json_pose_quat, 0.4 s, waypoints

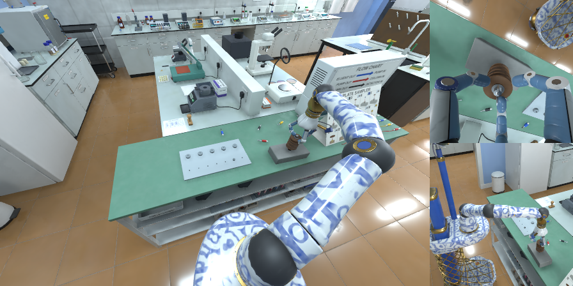R 532 -342 156, 0 0 -100, -12 99 0, 41, tips 0 -29 133, 25 14 133, -24 15 132. Base. Camera 19 143 732, 67 -7 -74, -10 -99 0
{"arm": {"position": [0.532, -0.342, 0.156], "rotation": [0.002, 0.058, -0.998, 0.002], "gripper": 0.041, "thumb": [0.000, -0.029, 0.133], "index": [0.025, 0.014, 0.133], "middle": [-0.024, 0.015, 0.132]}, "base": [0.000, 0.000, 0.000]}

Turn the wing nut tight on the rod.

{"arm": {"position": [0.533, -0.361, 0.156], "rotation": [0.001, -0.037, -0.999, 0.005], "gripper": 0.042, "index": [0.024, 0.014, 0.132], "middle": [-0.025, 0.014, 0.132]}}
